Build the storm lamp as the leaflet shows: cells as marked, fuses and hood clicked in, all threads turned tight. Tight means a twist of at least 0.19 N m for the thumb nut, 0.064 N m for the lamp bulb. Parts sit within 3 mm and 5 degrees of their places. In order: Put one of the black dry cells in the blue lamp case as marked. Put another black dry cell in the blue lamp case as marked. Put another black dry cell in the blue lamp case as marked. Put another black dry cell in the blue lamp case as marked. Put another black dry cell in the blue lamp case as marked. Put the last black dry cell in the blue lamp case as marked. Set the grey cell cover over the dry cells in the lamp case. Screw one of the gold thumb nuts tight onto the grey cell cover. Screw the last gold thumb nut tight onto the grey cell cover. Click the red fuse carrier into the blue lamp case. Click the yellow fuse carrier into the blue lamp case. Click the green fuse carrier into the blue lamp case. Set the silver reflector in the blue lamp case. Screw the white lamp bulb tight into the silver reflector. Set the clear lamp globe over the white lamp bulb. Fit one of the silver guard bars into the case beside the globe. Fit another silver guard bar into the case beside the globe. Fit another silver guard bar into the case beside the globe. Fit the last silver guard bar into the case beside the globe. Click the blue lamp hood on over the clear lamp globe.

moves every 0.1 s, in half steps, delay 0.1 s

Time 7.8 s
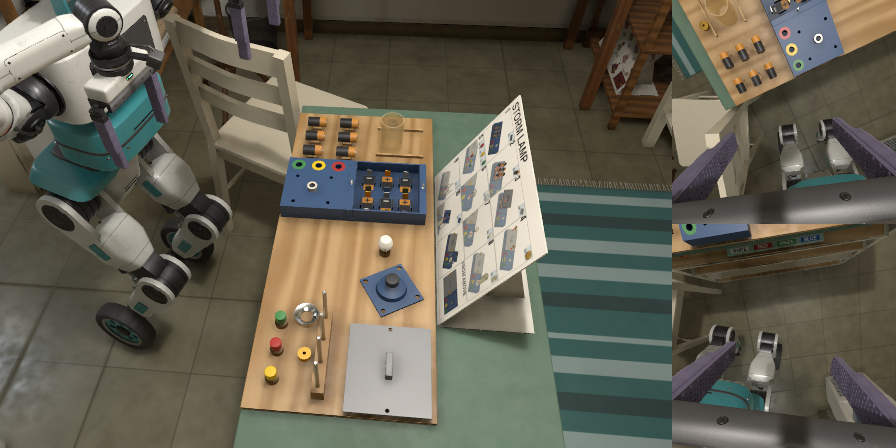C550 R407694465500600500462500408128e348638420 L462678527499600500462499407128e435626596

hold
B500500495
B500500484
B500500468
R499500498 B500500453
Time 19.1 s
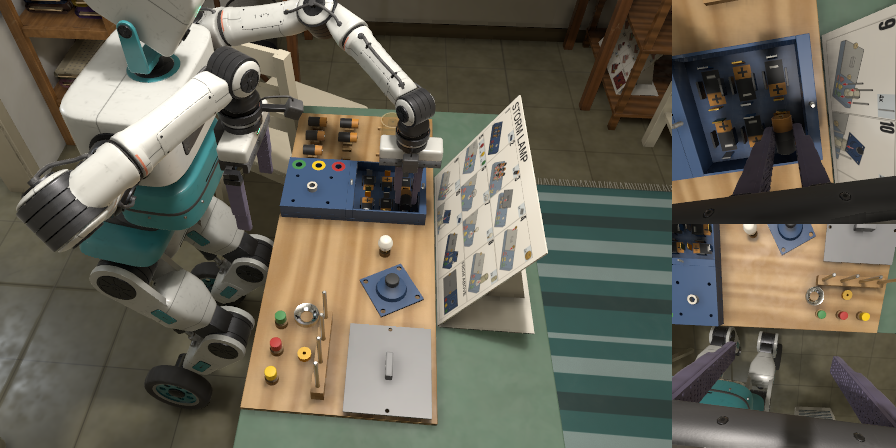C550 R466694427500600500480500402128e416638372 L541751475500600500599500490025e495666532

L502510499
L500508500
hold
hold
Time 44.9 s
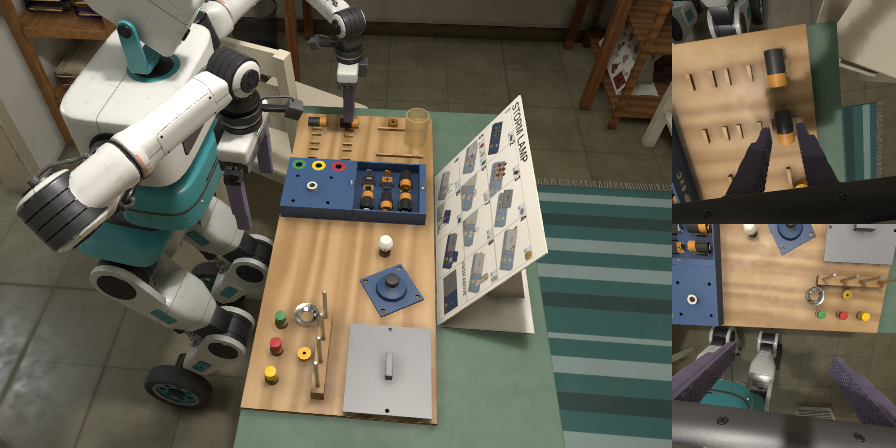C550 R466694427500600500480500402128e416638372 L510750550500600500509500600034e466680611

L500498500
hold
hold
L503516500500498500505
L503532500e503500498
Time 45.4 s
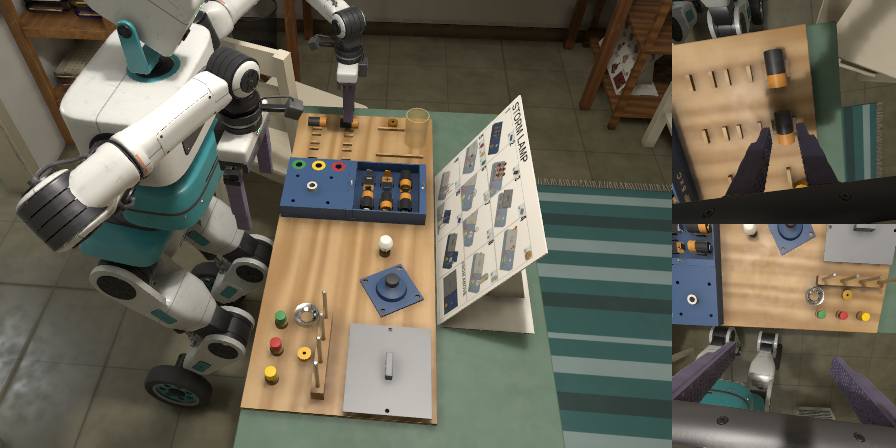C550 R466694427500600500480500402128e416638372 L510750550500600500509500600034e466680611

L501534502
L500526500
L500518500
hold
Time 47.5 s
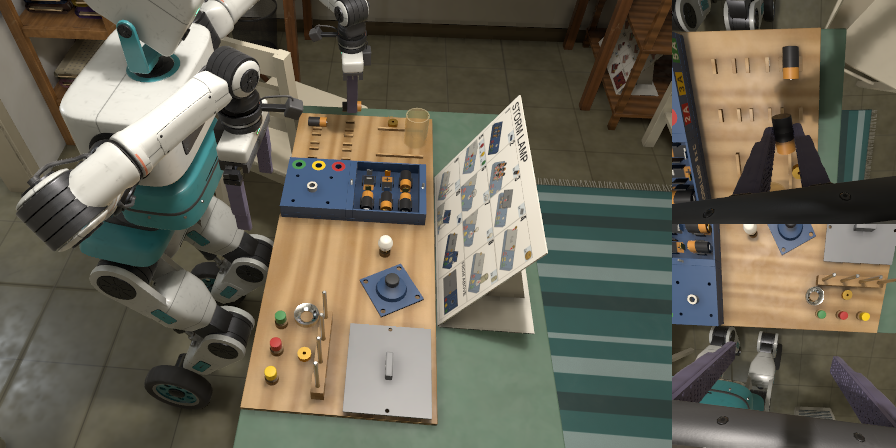C550 R466694427500600500480500402128e416638372 L512738545500600500493500600025e470675607

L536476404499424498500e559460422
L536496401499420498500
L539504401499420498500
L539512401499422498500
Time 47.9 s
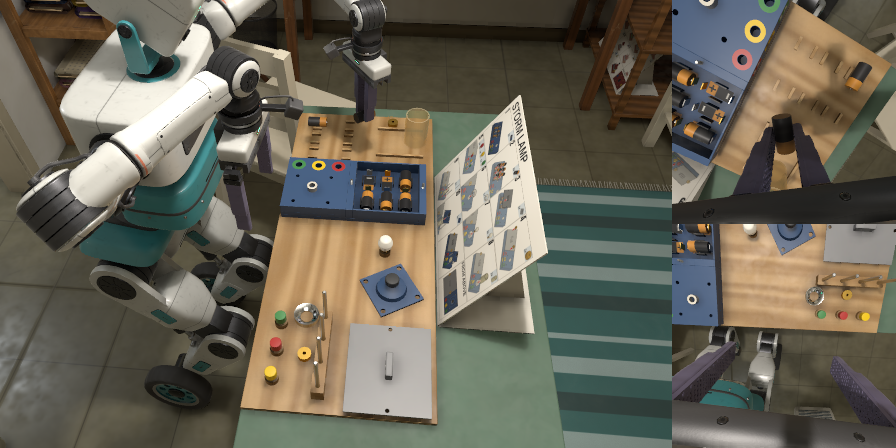C550 R466694427500600500480500402128e416638372 L520732525500600500441499581025e483666590

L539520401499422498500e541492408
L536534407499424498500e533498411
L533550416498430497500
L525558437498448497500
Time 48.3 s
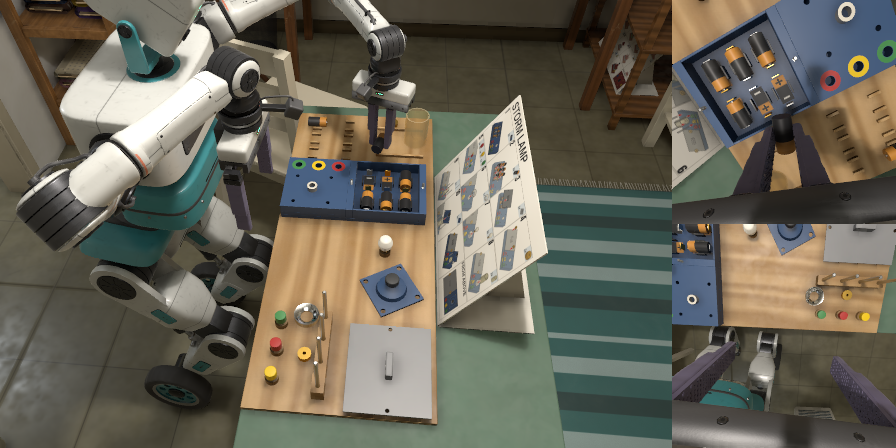C550 R466694427500600500480500402128e416638372 L528736504499600501406499535025e493664569

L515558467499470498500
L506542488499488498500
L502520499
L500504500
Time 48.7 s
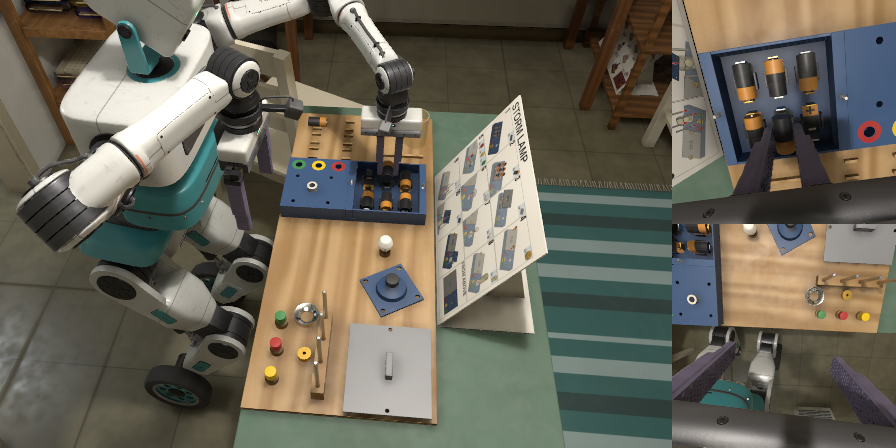C550 R466694427500600500480500402128e416638372 L531747495500600500400500509025e496669560

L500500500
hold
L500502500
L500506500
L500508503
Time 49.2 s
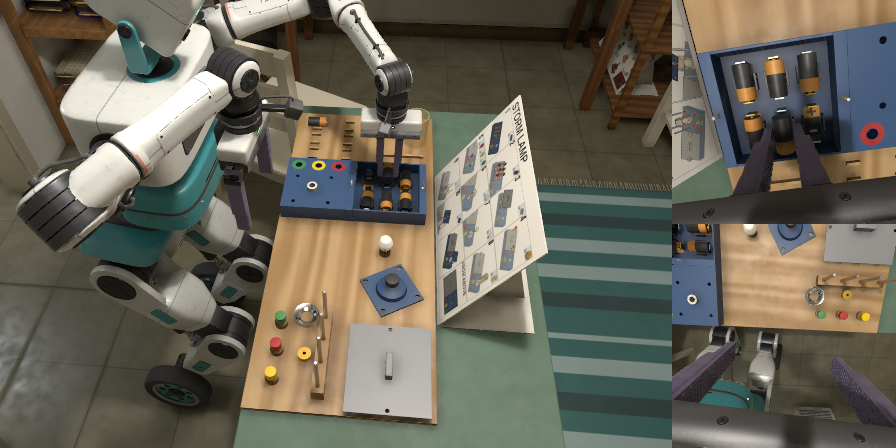C550 R466694427500600500480500402128e416638372 L532748494500600500400500509025e496670560

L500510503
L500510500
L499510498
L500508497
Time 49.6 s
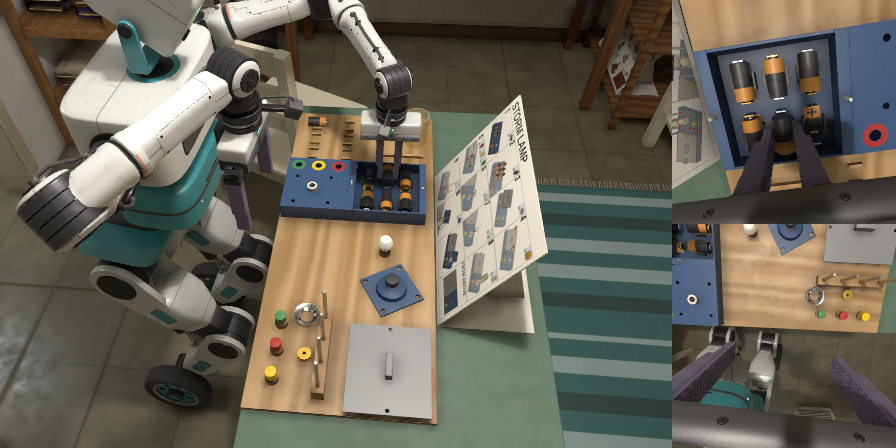C550 R466694427500600500480500402128e416638372 L532750495500600500400500510025e497671560

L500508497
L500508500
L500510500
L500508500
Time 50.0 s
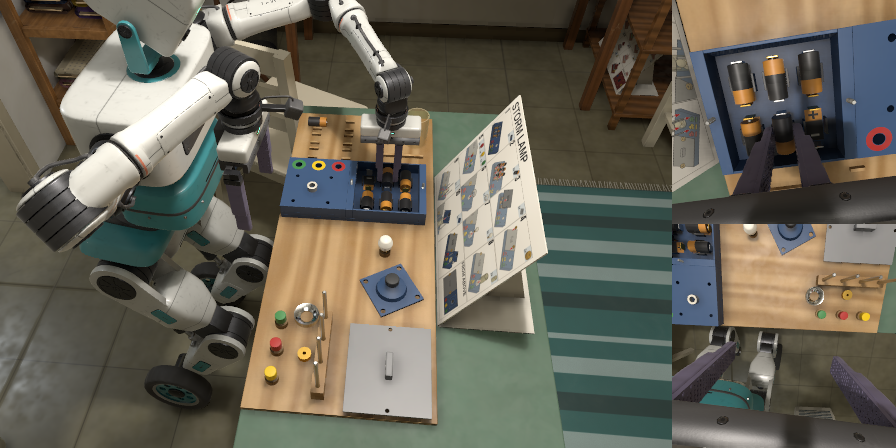C550 R466694427500600500480500402128e416638372 L531752494500600500400500510025e497672560

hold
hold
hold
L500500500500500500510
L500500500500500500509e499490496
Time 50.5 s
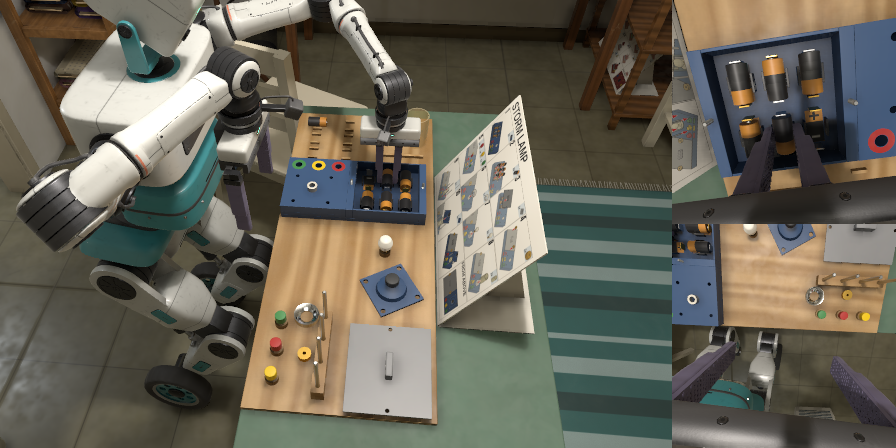C550 R466694427500600500480500402128e416638372 L531753494500600500400500510025e497672560

Le499490496
hold
L500484500
L498456501500498500500
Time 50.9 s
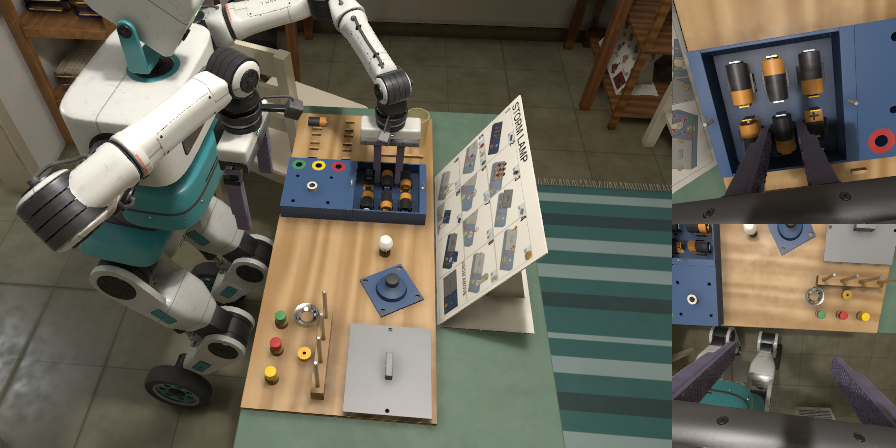C550 R466694427500600500480500402128e416638372 L531753494500600500400500510035e497671560

L484446522500482500500
L457464559500454500500
L435488590500432500500
L426502599501424502500e456484605
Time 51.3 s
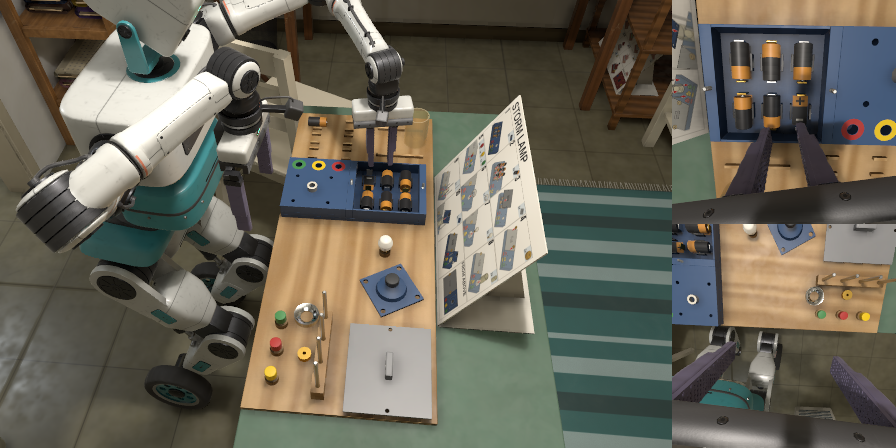C550 R466694427500600500480500402128e416638372 L525744503501600500401501486034e494666567

L425510600500422503500e448490601
L425514600500422503500e440500601
L425514600500422503500
L425514600501422502500
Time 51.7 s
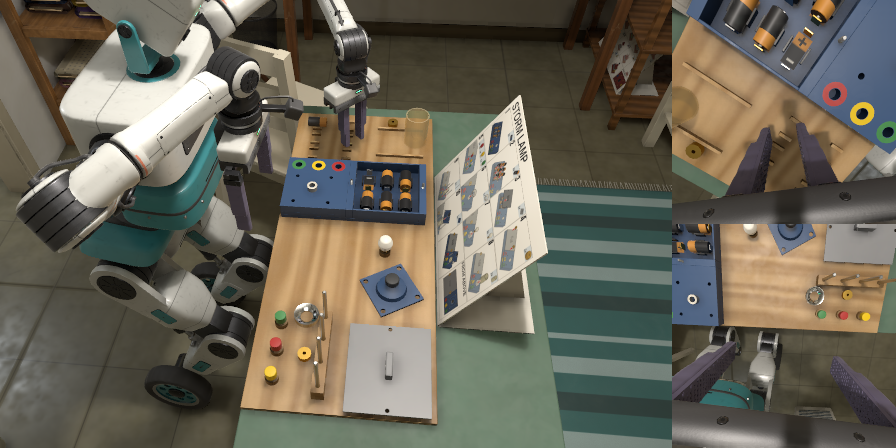C550 R466694427500600500480500402128e416638372 L509746524501600499425500434034e483665590

L426514599501424502500
L430514597501426502500
L437512584500436503500
L452510563500450503500
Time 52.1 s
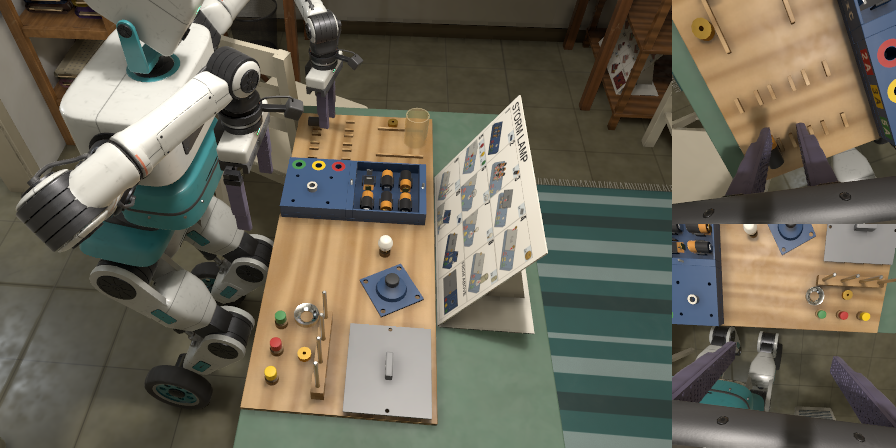C550 R466694427500600500480500402128e416638372 L494749545501600499471500404034e464672611

L471506541502468503500
hold
hold
L498500501
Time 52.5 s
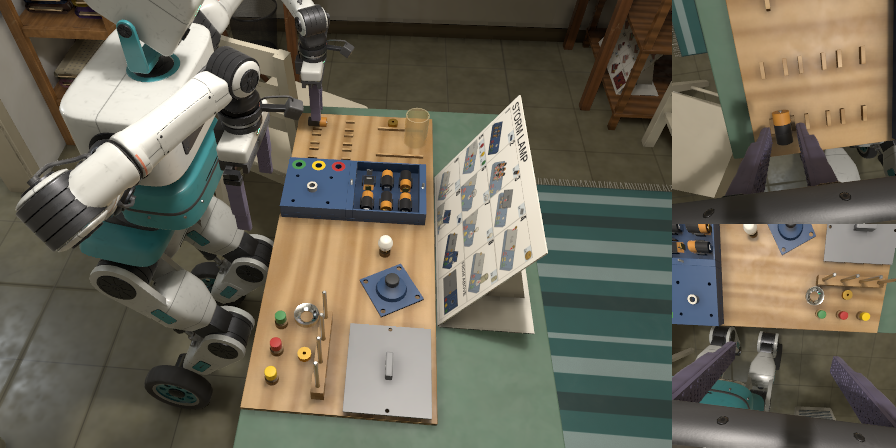C550 R466694427500600500480500402128e416638372 L489750552500600499490499400034e453679618

hold
hold
L501516502500498500505
L501532502
